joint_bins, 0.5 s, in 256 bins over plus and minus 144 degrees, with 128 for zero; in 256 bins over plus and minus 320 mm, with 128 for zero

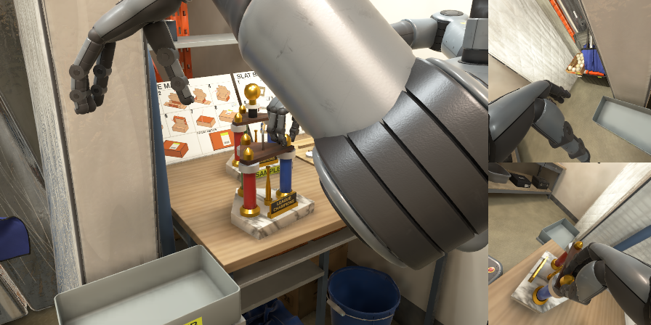R joints 91 70 -79 123 116 -49 -23, 472 -25 199, 1 0 -100, 3 100 0, 17, tips 17 30 123, 25 64 125, 6 63 124, -13 42 57. L joints 100 147 -60 123 -83 100 -132, 290 440 408, 0 -1 -100, -64 -77 1, 96, tips 17 13 122, 29 -106 123, 6 -107 125, -18 -107 121. Torso joints 603. Base. Camera -162 645 509, 71 -59 -38, -65 -76 -3

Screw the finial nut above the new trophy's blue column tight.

130 131 121 141 86 126 193 7 128 128 128 128 128 128 128 128 128 128 128 128 128 128 128 128 128 128 128 255 128 128 128 128 128 128 128 128 128 128 128 128 128 128 128 128
